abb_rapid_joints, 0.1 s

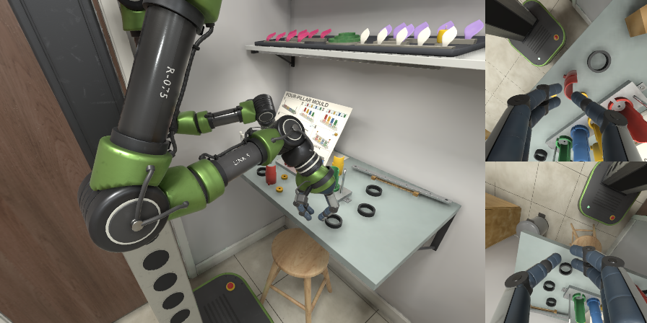R joints -8 -39 133 -41 -77 -104, 270 -270 1037, 10 -3 -99, -45 89 -7, 13, tips 0 -16 146, 12 14 147, -12 14 147. L joints -29 -10 107 -32 -84 -113, 400 99 989, -7 -5 -100, 78 62 -9, 14, tips 0 16 146, 12 -15 147, -12 -15 147. Torso joints 842. Base. Camera -102 -568 1484, 42 74 -52, 84 -53 -8
T_ROB_R: MoveAbsJ [-8.2,-39.2,133.0,-41.0,-76.5,-103.8], vmax, fine, tool0;
T_ROB_R: g_MoveTo 13.0;
T_ROB_R: Set_thumb [0.0,-15.9,145.7];
T_ROB_R: Set_index [11.5,14.1,146.8];
T_ROB_R: Set_middle [-11.5,14.2,146.5];
T_ROB_L: MoveAbsJ [-28.7,-9.6,107.5,-32.3,-84.0,-113.0], vmax, fine, tool0;
T_ROB_L: g_MoveTo 14.0;
T_ROB_L: Set_thumb [0.0,16.3,145.9];
T_ROB_L: Set_index [11.5,-14.5,146.7];
T_ROB_L: Set_middle [-11.5,-15.1,146.9];
Set_torso [841.6];
Set_base [0.0,0.0,0.0];

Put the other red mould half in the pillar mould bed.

T_ROB_R: MoveAbsJ [-8.2,-39.1,133.0,-41.0,-76.5,-103.8], vmax, fine, tool0;
T_ROB_R: g_MoveTo 12.6;
T_ROB_R: Set_thumb [0.0,-15.8,145.8];
T_ROB_R: Set_index [11.5,14.0,146.4];
T_ROB_R: Set_middle [-11.5,14.3,146.5];
T_ROB_L: MoveAbsJ [-29.7,-8.9,102.8,-32.8,-81.1,-110.0], vmax, fine, tool0;
T_ROB_L: g_MoveTo 14.1;
T_ROB_L: Set_thumb [0.0,16.4,145.8];
T_ROB_L: Set_index [11.5,-14.8,146.8];
T_ROB_L: Set_middle [-11.5,-15.2,146.9];
Set_base [-0.1,0.0,0.0];
